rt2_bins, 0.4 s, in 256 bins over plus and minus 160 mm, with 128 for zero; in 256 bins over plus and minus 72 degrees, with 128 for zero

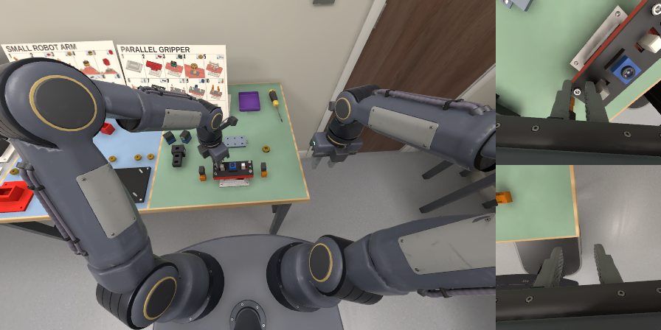R 337 -249 172, 0 0 -100, 0 -100 0, 40. L 428 77 77, 0 0 -100, -82 -57 0, 16. Base. Head -4 58. Camera 41 -6 670, 53 -4 -85, -7 -100 0

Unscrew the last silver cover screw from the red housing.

0 128 128 128 128 128 128 162 128 128 128 128 128 123 217 128 128 128 128 128
